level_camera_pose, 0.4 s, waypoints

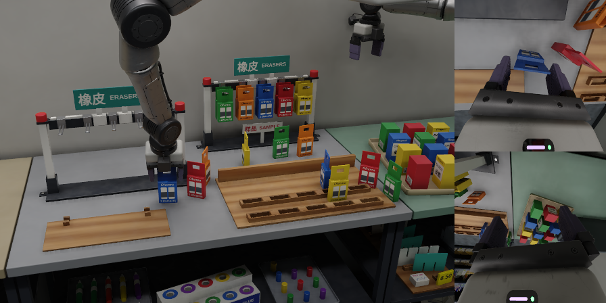R 474 428 1676, -1 100 0, 85 1 53, 94. L -164 636 1196, -2 94 34, 100 0 7, 66. Base. Camera 1583, 0 43 90, 100 0 0
R618607669499600500585501553094 L459659549498594534600500507066 B500500500

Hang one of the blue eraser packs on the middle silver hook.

R619607669499600500585501553094 L459659549498594534600500507051
